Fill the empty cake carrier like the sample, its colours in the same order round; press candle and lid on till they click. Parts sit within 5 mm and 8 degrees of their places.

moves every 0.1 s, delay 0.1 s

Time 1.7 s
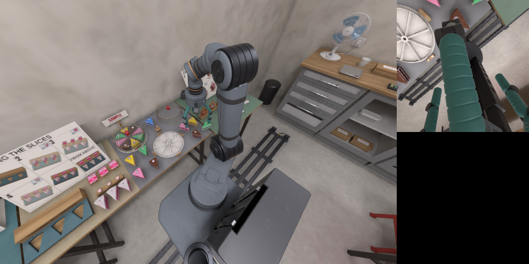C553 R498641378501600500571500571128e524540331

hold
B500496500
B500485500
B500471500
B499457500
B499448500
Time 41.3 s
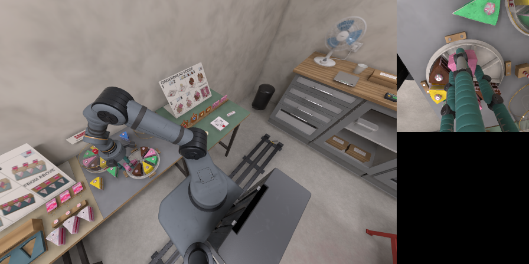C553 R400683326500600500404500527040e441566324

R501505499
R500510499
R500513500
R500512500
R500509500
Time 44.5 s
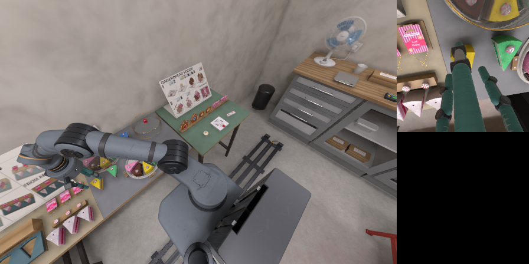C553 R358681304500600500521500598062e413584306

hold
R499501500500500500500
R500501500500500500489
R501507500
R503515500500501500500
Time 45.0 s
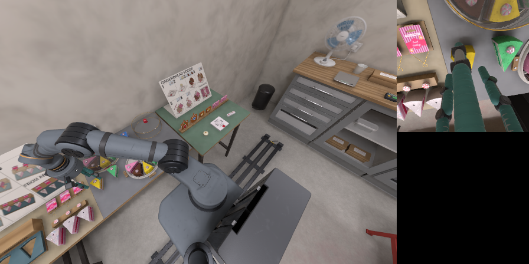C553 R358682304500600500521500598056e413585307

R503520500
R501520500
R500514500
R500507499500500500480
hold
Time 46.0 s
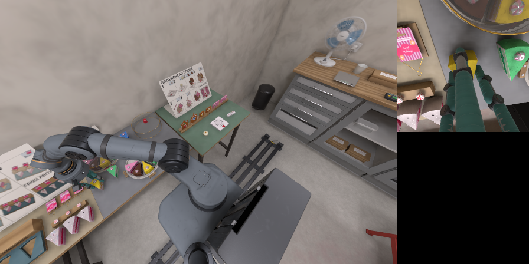C553 R359691304500600500522500598040e412589307

hold
hold
R500489500
R500473500
R502457502
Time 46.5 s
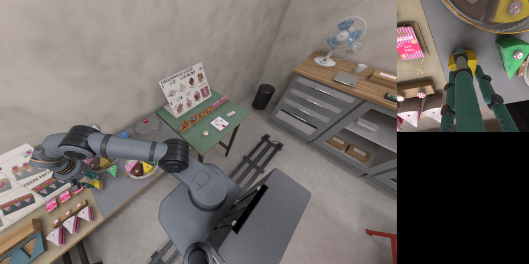C553 R359685304500600500522500598040e413585307

R507449505500501500500
R518458519
R532476535500501499500e528476526
R540491545500502499500
R543498548
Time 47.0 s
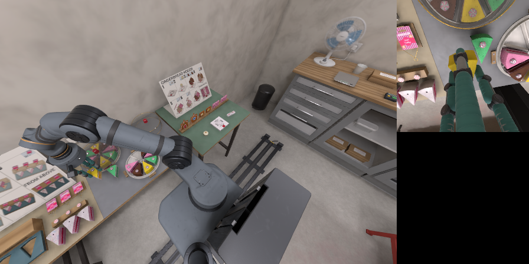C553 R372668319499600501524500597040e426570315

R543500547499501499500
R542500546500502498500
R542500546
R542502546500501499500
R535514539500501500500
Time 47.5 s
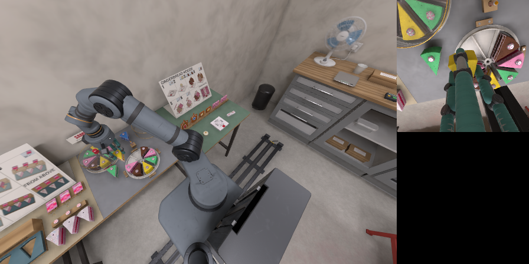C553 R393668342500600500526500597040e443563332

R526529530
R514535516
R505532506
R501520501
R500507500
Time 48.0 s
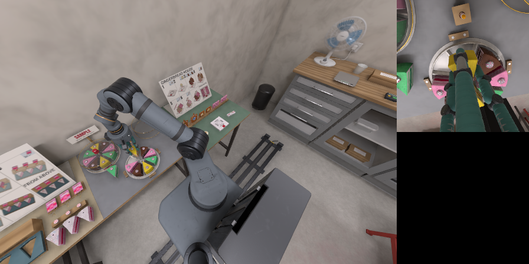C553 R400683351500600500527500596040e443569339

hold
hold
R500508499500501500500
R500516499
R500517500
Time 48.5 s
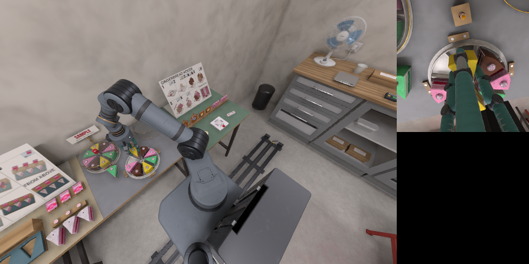C553 R400687351500600500527500596040e441571339

R501513501
R501507501
hold
hold
R500502500500500500510
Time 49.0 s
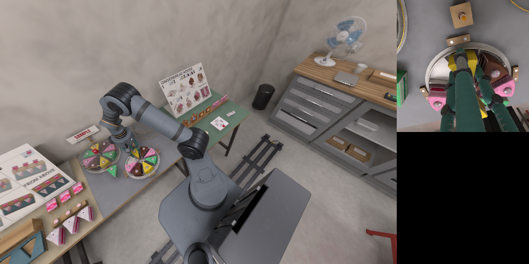C553 R400690351500600500527500596040e440573340

R500499500500500500505
R500487500
R498471499
R491462489500501500500
R480462478500501499506
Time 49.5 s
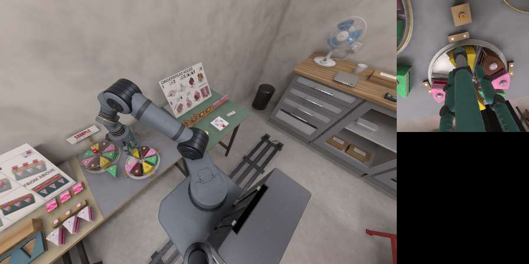C553 R398679349499600500528500596045e443567337

R468476467500502499500
R460493458500503499500
R457501454500503499500
R459504457500503500500
R470510468
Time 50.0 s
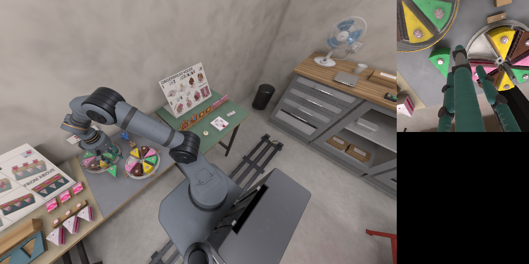C553 R378674326501600500533500594051e430569323

R481514480500501501500
R491511492
R497504498
hold
hold
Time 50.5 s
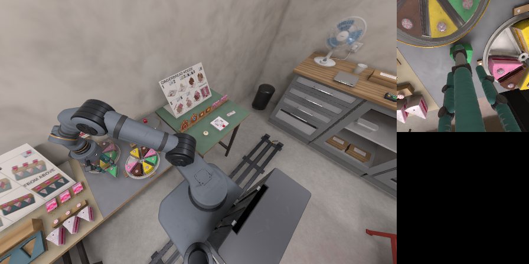C553 R374678322500600500534500594051e425573319

hold
hold
R500500501
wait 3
R501503500500502500500
R503506499500504500500
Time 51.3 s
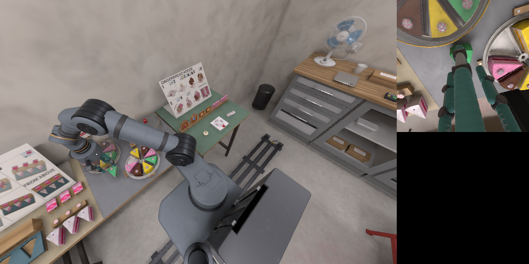C553 R374678323500600500534500594051e425573320

R502515499500503500500
R500524500e495516502
R499529500
R500526500
R500516499
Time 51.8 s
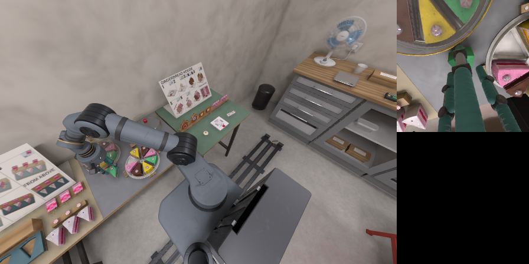C553 R375689322501600500537500593051e423580320

R500507500500500500480
R500502500
hold
hold
R500500500
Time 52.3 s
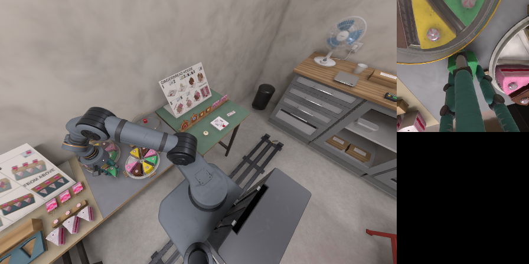C553 R375692322501600500537500593040e422582320

hold
R500498500
R500485500
R501469501500497500500
R505454503500484500500
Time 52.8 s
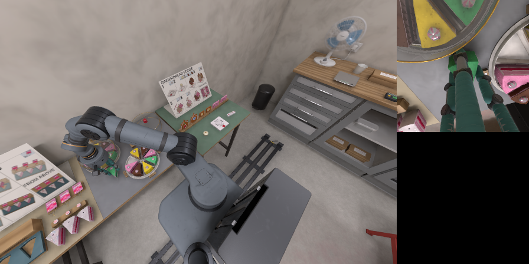C553 R375685322500600500535500594040e424577320

R511449508500469500500
R525463521500460500500
R539485533500457499500
R541509536500459499500
R534525529500465499500
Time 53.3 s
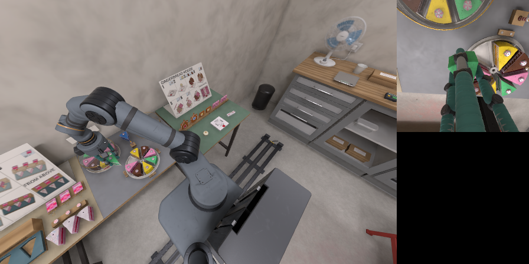C553 R387671333499600500475500597040e439565328

R519532515500480499500
R505530505
R500519500501499499500
hold
hold
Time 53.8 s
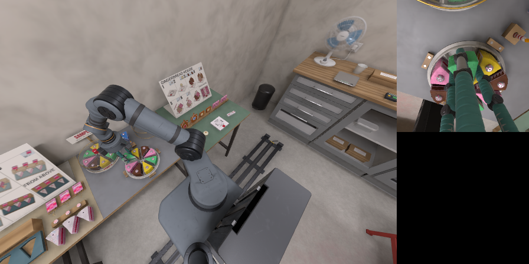C553 R394684339501600500451500587039e437570331

hold
hold
hold
R500501500
R500503499
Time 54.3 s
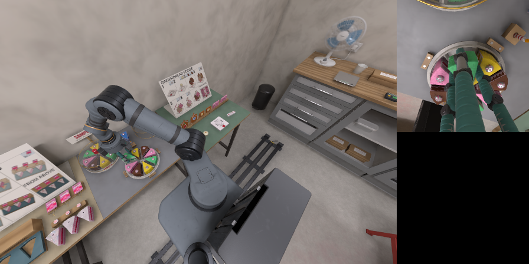C553 R394684339501600500451500587039e437570331

R499505499
R499505499
R500506500
R501508500499500501500
R502507500
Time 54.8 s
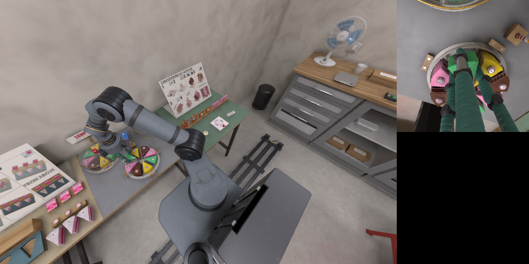C553 R394686338501600500451500587039e436571332

R502505500
R502504500
R501505500
R500506500
R499506500
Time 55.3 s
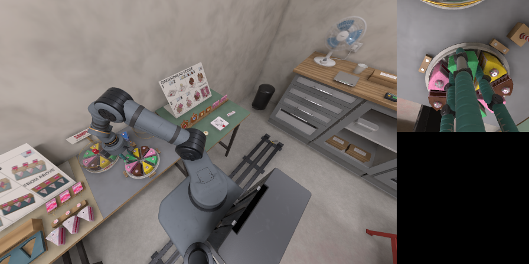C553 R395690338500600500451500587039e436573332

R500505500
R500504500
hold
hold
R500501500500500500510
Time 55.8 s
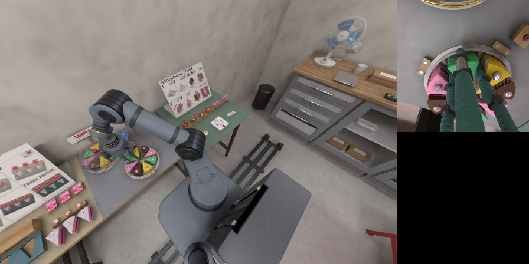C553 R394691338500600500451500587039e435574332

R500500500500500500505
R500500500
hold
R500494500
R500478500
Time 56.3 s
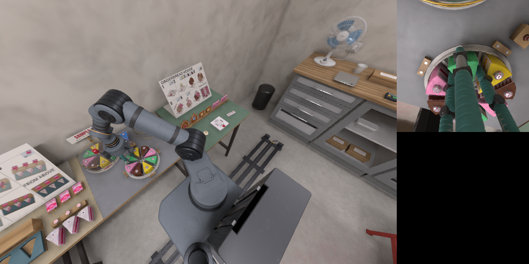C553 R395691338501600500451501587045e435573332

R499465507
R496461524
R493470543
R491485558
R491499560
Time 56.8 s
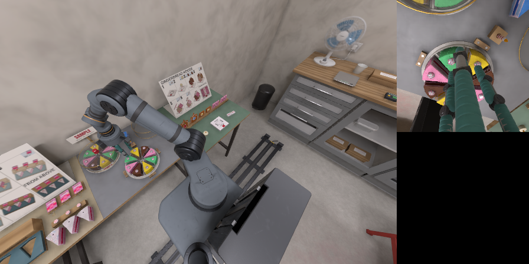C553 R391674354500600500451501587045e439569339

R492508547
R495510531
R497507514
hold
hold
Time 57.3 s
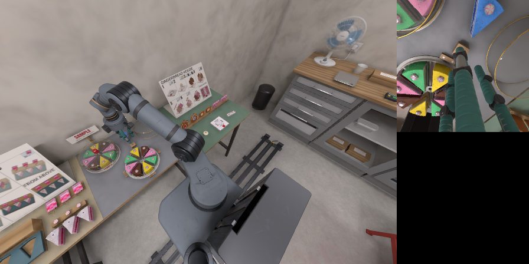C553 R389678369501600499451501587045e437576347

hold
R500513499501500501477
R500524499
R500520498501500501500
R499508500
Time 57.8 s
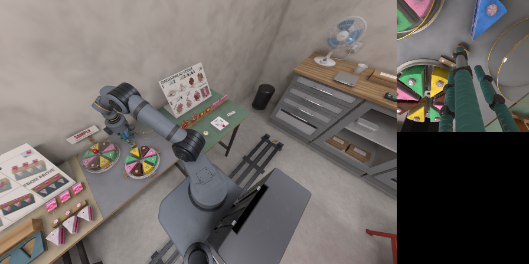C553 R389684368500600500451500587045e436579347

R500502500
hold
R500500500500500500462
hold
hold
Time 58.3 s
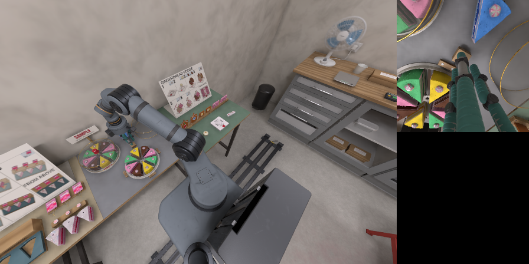C553 R389685368499600501451499587012e436579347

hold
hold
R500499500
R500487500
R501474498
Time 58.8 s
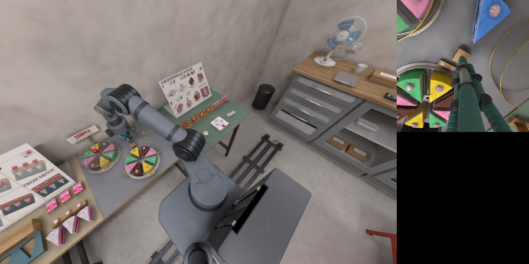C553 R389683368499600501451499587005e436578347

R507464490
R515462480
R526475468e526470483
R534492458
R537500454
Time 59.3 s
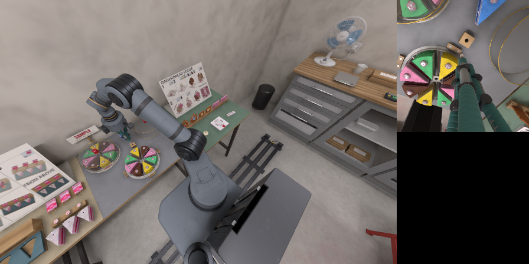C553 R397669358498600502451497587005e448562339

R536503454
R530513461
R523522472
R513526484
R504523495
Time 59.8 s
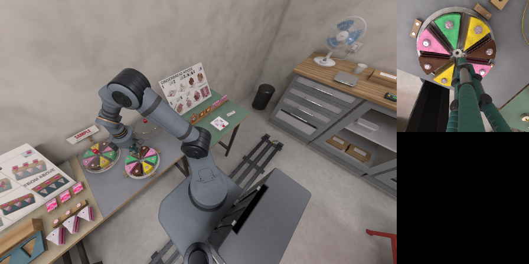C553 R413677338499600502451498587005e453558331

R500514499
R500505500
R500500500
hold
hold
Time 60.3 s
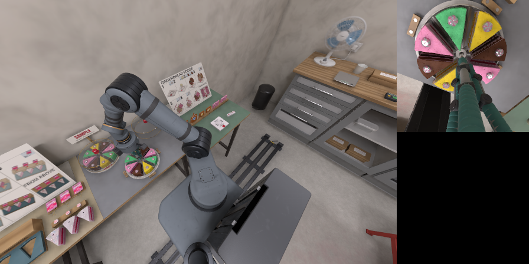C553 R413680338499600501451499587005e452560332

R497501500
R495501499
R494501499
R494501500
R495501500
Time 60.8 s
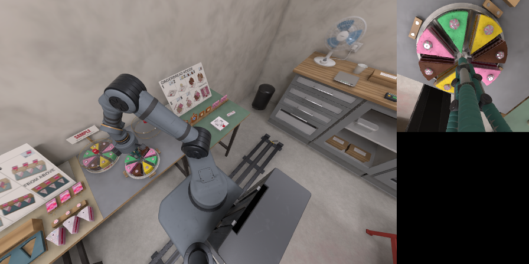C553 R411681338499600501451499587005e450561331

R495501499
R494501499
R494501499
R496503500
R499505500
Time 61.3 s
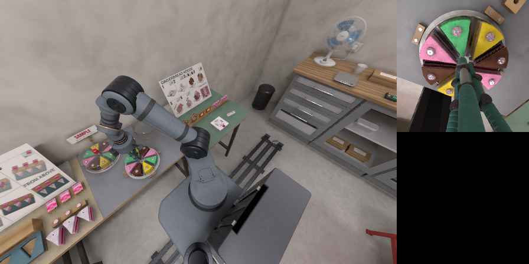C553 R408681337499600501451499587005e448562331

R501505500
R503502500
R505500500
R506500500
R507500500
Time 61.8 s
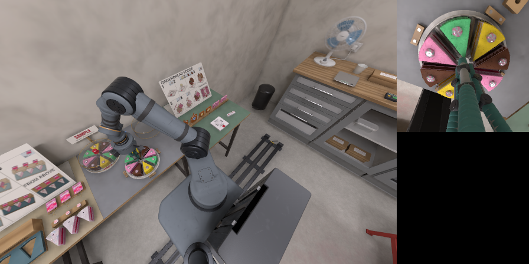C553 R410683337499600501451498587005e448562331

R506500501
R507500501
R507500500
R505501500
R502503500
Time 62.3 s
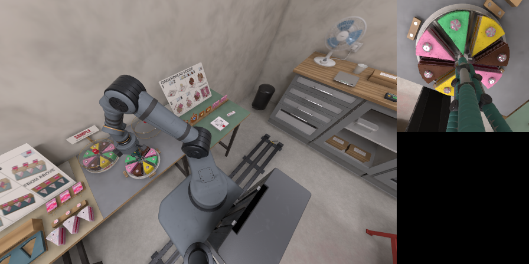C553 R413683338498600501451498587006e450561332

R501506500
R500507500
R500507500
R499508500
R498501501
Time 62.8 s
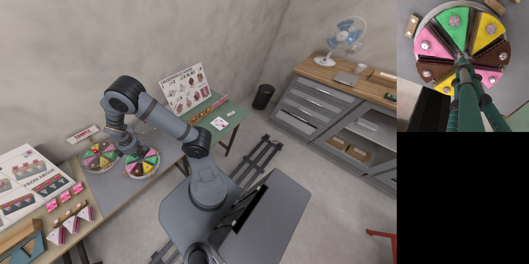C553 R413684338499600501451498587005e449562332

hold
hold
hold
hold
hold
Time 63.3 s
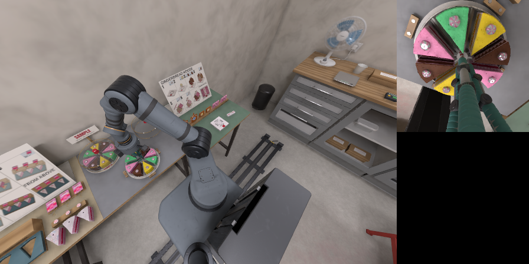C553 R413684338499600501451499587005e449562332

hold
R499503500
R499506500
R499508500
R499510500
hold
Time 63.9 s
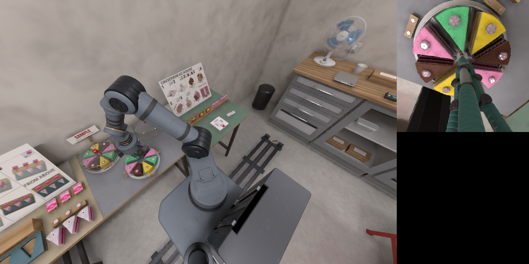C553 R413684338499600501452498587006e448562332

hold
R497506500
R497503500
R497501500
R497500500
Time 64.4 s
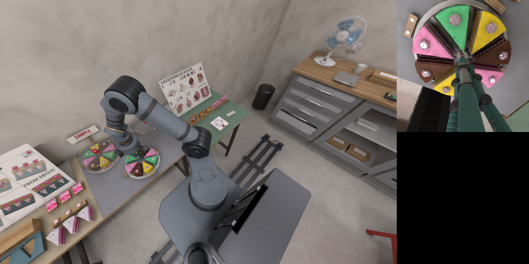C553 R413684338499600501451499587005e449562332

R498500500
hold
hold
hold
R499503500
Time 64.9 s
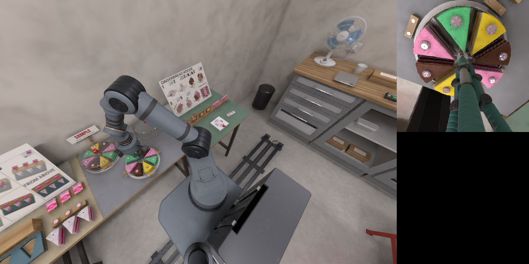C553 R413684338499600501451499587005e449562332

R499506500
R499508500499500500500
R499510500499500499500
hold
hold
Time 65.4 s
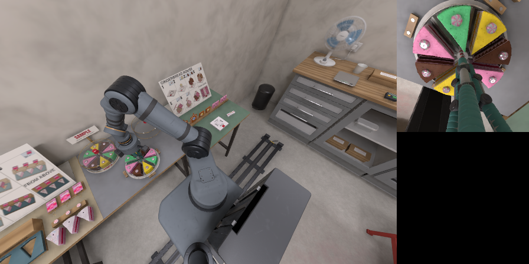C553 R413685338499600500452499588006e448563333

R497507500
R497504500
R497502500
R497500500
R499499500
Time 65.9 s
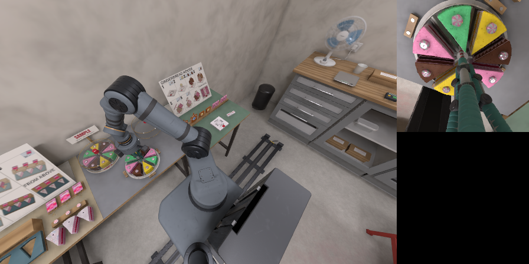C553 R413684338500600500452500587005e449562332

hold
hold
R500488500
R500476501
R500468505500499500500
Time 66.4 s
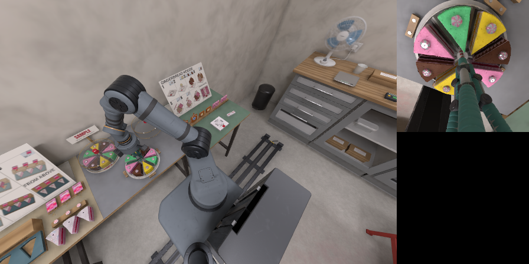C553 R413679338499600500451500587005e452559332

R500470512500497500500
R499481525500490500500
R499494537500482499500
R499500543500478499500
R499501543501477500500
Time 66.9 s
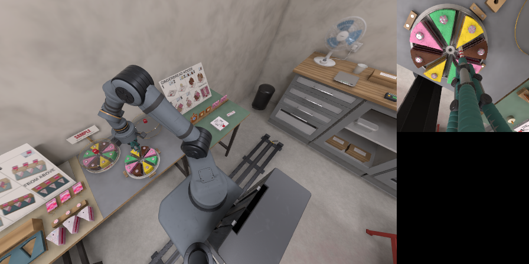C553 R413670352500600499432501574005e456558339

R500502542501477501500
R499503540501478501500
R499508536501482501500
R499511530501487500500
R499508518501493500500
